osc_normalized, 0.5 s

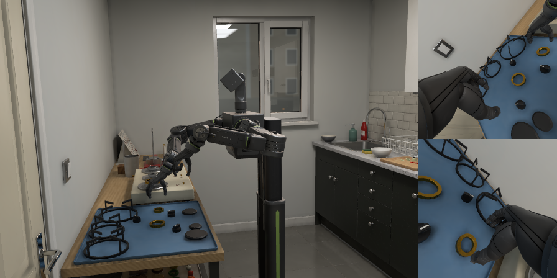R 524 110 92, 0 0 -100, 97 24 0, 67, tips 13 0 105, 18 79 106, 3 79 105, -10 79 102, -23 78 91. L 421 401 259, -1 0 -100, -97 25 1, 26, tips 13 -13 104, 12 -66 105, 5 -37 63, -8 -34 56, -18 -33 50. Base. Camera 541 1877 609, -16 -98 -14, -99 17 -3

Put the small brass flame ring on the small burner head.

[-0.005, 0.009, -0.078, -0.004, -0.001, 0.015, -0.53, 0.001, -0.005, 0.000, 0.000, 0.001, 0.000, 0.000, 0.006, 0.000, 0.000, 0.000, 0.000, 0.000, 0.000, 0.000, 0.000, 0.000, 0.000, 0.000, 0.000, 0.000, 0.36, 0.000, 0.000, 0.000, 0.000, 0.000, 0.000, 0.000, 0.000, 0.000, 0.000, 0.000, 0.000, 0.000, 0.000, 0.000, 0.000, 0.000, 0.000]
